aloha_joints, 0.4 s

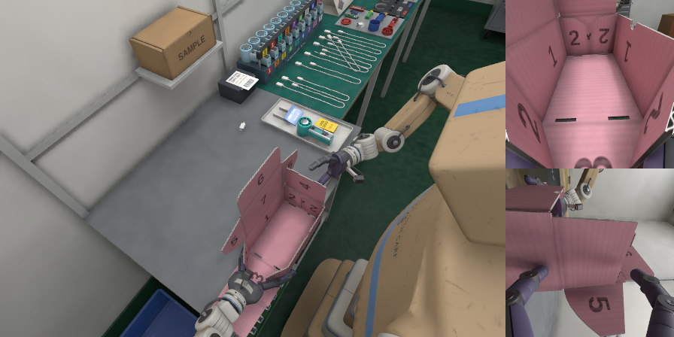R joints 52 61 -109 112 34 29 52, 343 -118 940, 34 93 12, -4 -11 99, 105, tips 0 -61 146, 0 61 147. L joints 45 48 -74 93 -31 30 123, 346 97 819, 0 -94 -34, -100 0 -1, 126, tips 0 78 144, 0 -73 147. Torso joints 462. Base. Camera 179 316 1644, 37 -45 -81, -82 -56 -7
[0.777, 0.845, -1.283, 1.626, -0.549, 0.518, 2.152, 1.00, 0.000, 0.078, 0.144, 0.000, -0.073, 0.147, 0.901, 1.058, -1.897, 1.961, 0.600, 0.503, 0.911, 0.83, 0.000, -0.061, 0.146, 0.000, 0.061, 0.147, 0.462, 0.000, 0.000, 0.000]

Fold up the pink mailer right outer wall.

[0.777, 0.843, -1.283, 1.625, -0.549, 0.518, 2.155, 0.94, 0.000, 0.074, 0.146, 0.000, -0.063, 0.150, 0.928, 1.009, -1.950, 1.882, 0.582, 0.504, 0.920, 0.61, 0.000, -0.049, 0.147, 0.000, 0.045, 0.146, 0.462, 0.000, 0.000, 0.000]
